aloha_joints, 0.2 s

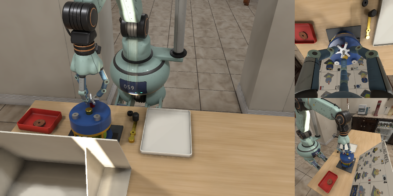R joints -1 21 77 -1 72 -60, 531 3 177, 0 -1 -100, 49 87 -1, 36, tips 0 -26 146, 22 13 147, -22 13 147. Torso joints 158. Base. Camera 1197 334 661, -80 -18 -57, -22 98 0
[-0.009, 0.359, 1.339, -0.010, 1.252, -1.043, 0.25, 0.000, -0.026, 0.146, 0.022, 0.013, 0.147, -0.022, 0.013, 0.147, 0.158, 0.000, 0.000, 0.000]

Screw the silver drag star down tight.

[-0.010, 0.356, 1.343, -0.011, 1.246, -1.539, 0.25, 0.000, -0.026, 0.146, 0.022, 0.012, 0.147, -0.022, 0.013, 0.147, 0.158, 0.000, 0.000, 0.000]
